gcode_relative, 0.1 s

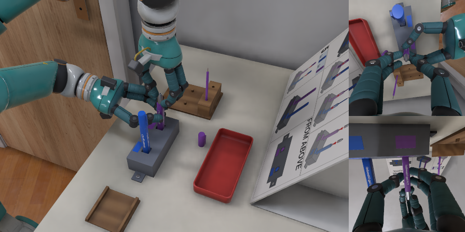R 496 313 81, 96 12 -25, -12 99 0, 7, tips 0 -13 145, 12 12 146, -12 12 146. L 503 320 132, -2 -3 -100, -97 24 1, 18, tips 0 18 145, 12 -17 147, -12 -17 147. Camera 756 -166 638, -29 63 -72, 92 39 -3

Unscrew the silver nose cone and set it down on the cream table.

T1 G91 G1 X0.0 Y0.0 Z0.0 A0.0 B0.0 C0.0 S0.0
T2 G91 G1 X0.0 Y0.0 Z0.0 A0.0 B0.0 C0.0 S17.5
